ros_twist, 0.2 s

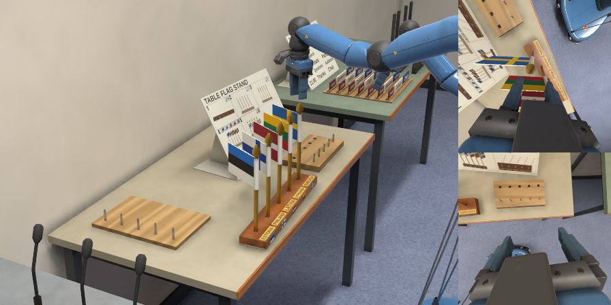R 464 -335 1093, 42 -13 -90, 2 -99 15, 94. L 673 -2 1120, -3 3 -100, -74 67 4, 46. Base. Camera 22 2106 1865, 36 -84 -40, -92 -39 -1

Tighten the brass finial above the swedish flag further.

right_twist: {linear: {x: 0.000, y: 0.000, z: 0.000}, angular: {x: 0.00, y: 0.00, z: 0.00}}
right_gripper: {position: 0.094}
left_twist: {linear: {x: -0.001, y: -0.067, z: -0.115}, angular: {x: 0.02, y: -0.01, z: 0.65}}
left_gripper: {position: 0.046}
cmd_vel: {linear: {x: 0.000, y: 0.000}, angular: {z: 0.00}}
